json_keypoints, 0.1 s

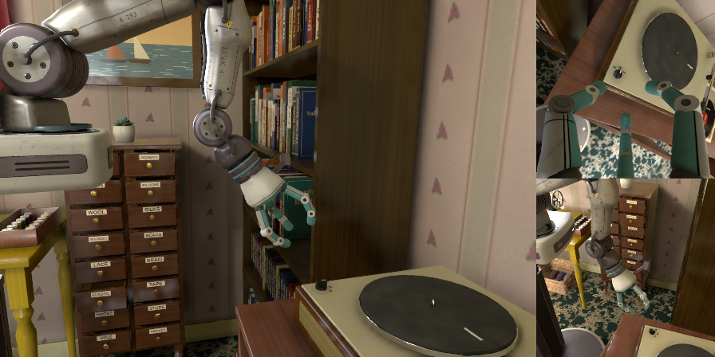R 438 -129 999, 58 -20 -79, -16 -98 13, 53, tips 0 -33 124, 29 17 123, -29 16 123. Camera 126 -687 1211, 41 89 -19, 91 -42 1
{"arm": {"points": [368.3, -105.0, 1093.9, 443.7, -93.3, 994.3, 432.1, -164.6, 1003.8], "thumb": [0.0, -33.1, 123.5], "index": [28.8, 16.6, 123.3], "middle": [-28.5, 16.5, 123.1]}}

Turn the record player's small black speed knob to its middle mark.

{"done": true}
